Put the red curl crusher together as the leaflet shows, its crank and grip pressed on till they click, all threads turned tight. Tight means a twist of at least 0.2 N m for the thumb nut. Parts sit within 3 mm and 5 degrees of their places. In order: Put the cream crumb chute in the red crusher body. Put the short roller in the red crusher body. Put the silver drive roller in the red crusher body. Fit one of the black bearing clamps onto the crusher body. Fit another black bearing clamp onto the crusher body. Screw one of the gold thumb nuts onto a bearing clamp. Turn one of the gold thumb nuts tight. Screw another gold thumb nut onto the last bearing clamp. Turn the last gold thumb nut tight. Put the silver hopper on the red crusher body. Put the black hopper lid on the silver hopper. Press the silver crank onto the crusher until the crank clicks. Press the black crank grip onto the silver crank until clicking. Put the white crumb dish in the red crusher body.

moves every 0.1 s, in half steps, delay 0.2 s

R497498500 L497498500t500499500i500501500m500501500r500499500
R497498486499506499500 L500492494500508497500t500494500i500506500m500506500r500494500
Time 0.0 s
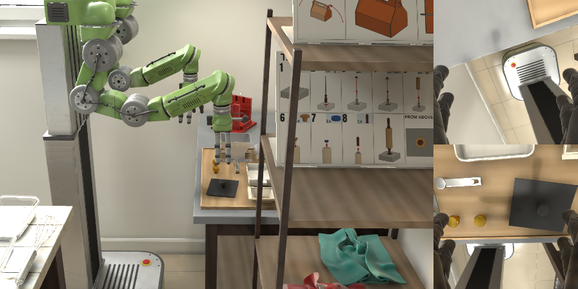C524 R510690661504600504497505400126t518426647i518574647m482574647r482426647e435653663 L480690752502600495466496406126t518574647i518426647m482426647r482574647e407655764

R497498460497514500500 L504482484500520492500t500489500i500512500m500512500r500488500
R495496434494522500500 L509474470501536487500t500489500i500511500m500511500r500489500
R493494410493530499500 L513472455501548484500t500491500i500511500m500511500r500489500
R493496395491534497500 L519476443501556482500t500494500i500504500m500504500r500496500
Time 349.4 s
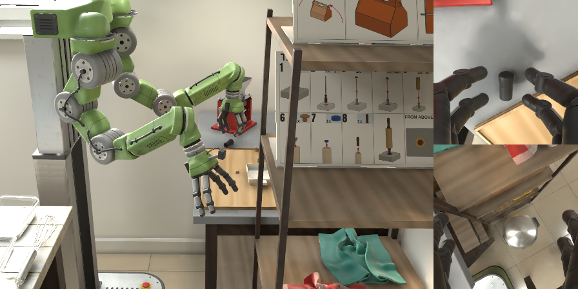C524 R505688570543587475453498412126t518426647i518574647m482574647r482426647e418668620 L522709749500600500582500442040t518528646i518472646m482472646r482528646e451672731

L499536499t500503501i500496501m500496501r500504501
L499532499m500496501r500504501
L497520500t500504501
hold
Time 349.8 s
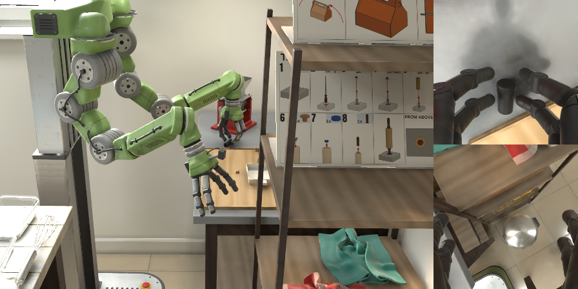C524 R505688570543587475453498412126t518426647i518574647m482574647r482426647e418668620 L522717749501600501582500443029t518523646i518478646m482478645r482522645e450676730

hold
L499500499t500497500i500502501m500502501r500498501
L497500497t500491500i500508501m500507501r500492501
Lt500488500i500512500m500511500r500489500
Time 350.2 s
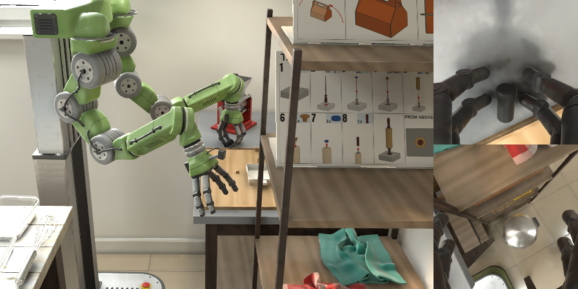C524 R505688570543587475453498412126t518426647i518574647m482574647r482426647e418668620 L522718749501600501582500443035t518525647i518474646m482475646r482525646e449676730

Lt500492500i500509500r500491500
Lt500496499i500507498m500507498r500493498
Lt500494497i500510496m500511496r500489496
Lt500491496i500513494m500516494r500484494
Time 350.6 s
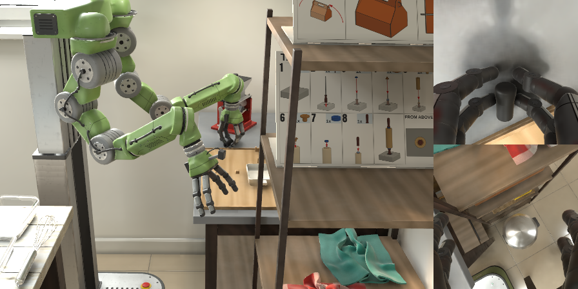C524 R505688570543587475453498412126t518426647i518574647m482574647r482426647e418668620 L522718748501600501582500443013t518514647i518485646m482482647r482517647e449676730

Lm500515494r500485494
Li500505498
Lt500502501i500498501m500509497r500490497
L499488501t500505502i500493503m500504499r500496499
L499466501
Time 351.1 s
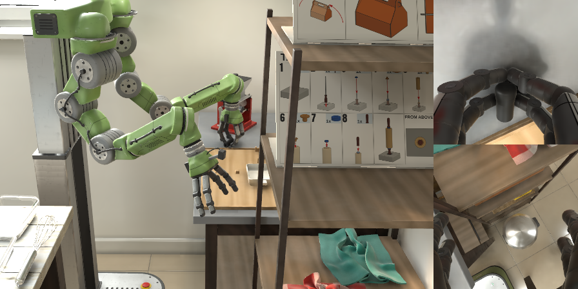C524 R505688570543587475453498412126t518426647i518574647m482574647r482426647e418668620 L522718748501600501582500443000t518508644i518494643m482484646r482516646e449676730

L496456501500486500500t500499500i500501500m500509497r500490497
L492466503500464500500t500494497i500509496m500515494r500484494
L489480506499446499500
L486488509499438499500i500505498
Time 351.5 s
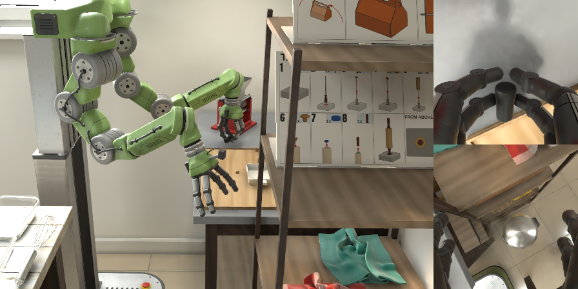C524 R505688570543587475453498412126t518426647i518574647m482574647r482426647e418668620 L521712749501600501588500453000t518509644i518493643m482483646r482516646e450673730

L485490510499436499500t500501500i500499500m500511496r500490496
L485492513499436499500t500505503i500493503m500504499r500496499
L483494512497436500500t500505502
L483496512497436500500t500499500i500501500m500510497r500490496
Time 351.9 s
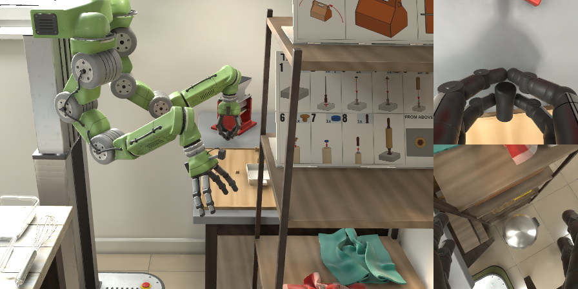C524 R505688570543587475453498412126t518426647i518574647m482574647r482426647e418668620 L519710751502600501600498496001t518509644i518493643m482483646r482516647e447671731

L483496512499436499500t500494497i500508496m500515494r500485493
L482498510499438499500r500485494
L482498510497438500500i500505498
L482498510497438500500t500501500i500499500m500511496r500490496
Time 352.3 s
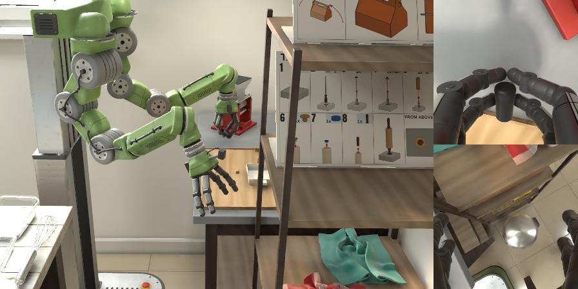C524 R505688570543587475453498412126t518426647i518574647m482574647r482426647e418668620 L516709753503600500591498540000t518508643i518494642m482483646r482515646e444670731

L483498512497436500500t500505502i500493503m500504499r500496499
L483500512497436500500
L483500512499436501500t500499500i500500501m500510497r500490497
L483500512497436500500t500494497i500508496m500515494r500485494
